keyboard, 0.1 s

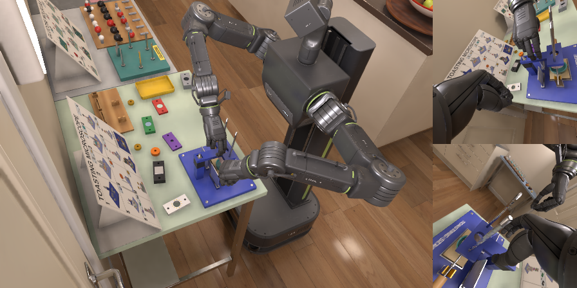R 57 891 742, -6 100 -4, 42 -1 -91, 45, tips 13 10 105, 20 68 106, 5 68 105, -9 34 56, -18 33 50. L 95 844 575, 0 100 0, 92 0 -39, 0, tips 12 -35 104, 20 -42 105, 5 -42 105, -8 -35 51, -18 -34 46. Base. Camera 1046, 5 76 64, 100 -6 0

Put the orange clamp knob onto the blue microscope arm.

R> a11 r4 w4 l1
